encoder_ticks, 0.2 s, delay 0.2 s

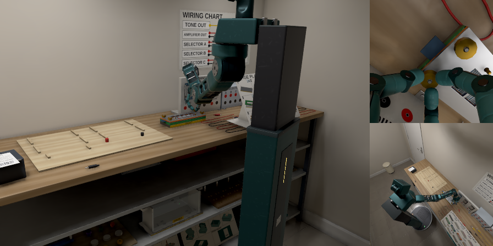R joints 39 56 61 -31 -90 -134, 507 -414 61, 1 0 -100, 4 100 1, 17, tips 0 -19 150, 13 8 150, -14 8 149. Torso joints 595. Base. Camera -476 1026 503, 57 -77 -29, -80 -60 2
2489,2681,2741,1698,1023,527,17,0,-19,150,13,8,150,-14,8,149,595,0,0,2048

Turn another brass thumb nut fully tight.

2475,2750,2576,1604,958,775,16,0,-19,150,12,7,149,-14,8,150,595,0,0,2048
